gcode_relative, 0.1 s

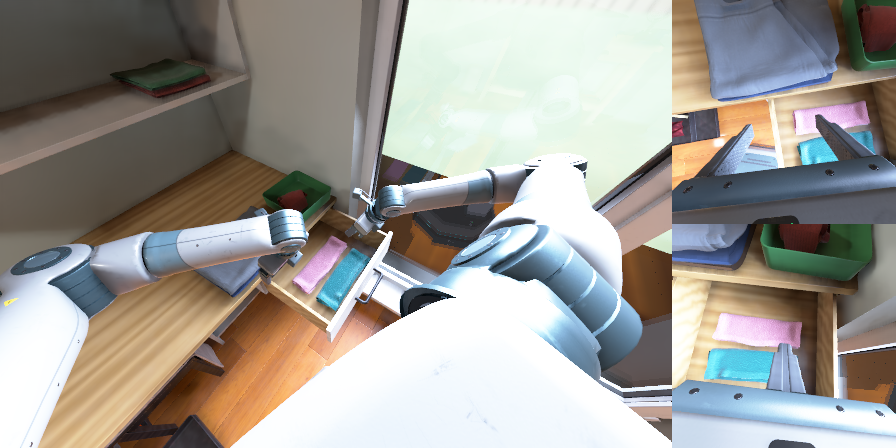R 484 -402 835, 45 15 -88, 28 -96 -2, 0. L 479 -129 902, 35 5 -94, 29 -96 5, 110. Base. Head -38 50. Camera 116 -51 1492, 51 -39 -77, -61 -79 0

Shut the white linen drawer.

T1 G91 G1 X-18.1 Y0.1 Z-0.8 A0.4 B-1.6 C-0.8 S0.4
T2 G91 G1 X4.1 Y16.9 Z3.4 A-0.2 B-0.2 C0.0 S111.0
